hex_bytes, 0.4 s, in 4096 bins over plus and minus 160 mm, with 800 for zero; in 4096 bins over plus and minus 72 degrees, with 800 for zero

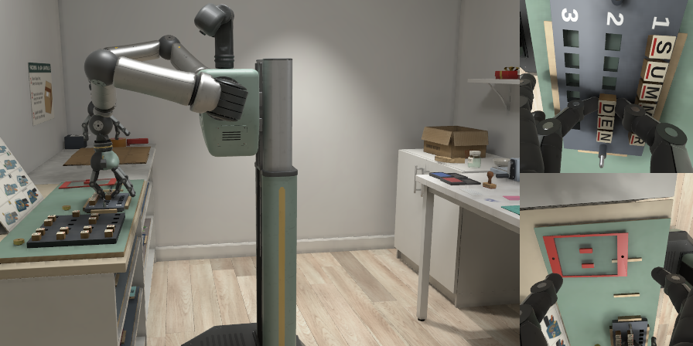R -630 252 2111, 1 100 1, 99 -1 17, 100, tips 0 -59 145, 23 101 130, 0 58 147, -23 102 129. L -509 402 1745, 5 100 0, -99 5 -16, 13, tips 0 17 145, 23 -82 144, 0 -14 146, -23 -78 145. Base. Camera 454, 0 19 98, 100 0 0

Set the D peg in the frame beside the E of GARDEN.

80080080080080080034F80080080080080080080080080080080080080080480B800800800E438008D684E8008008008006CC895800800800800800800
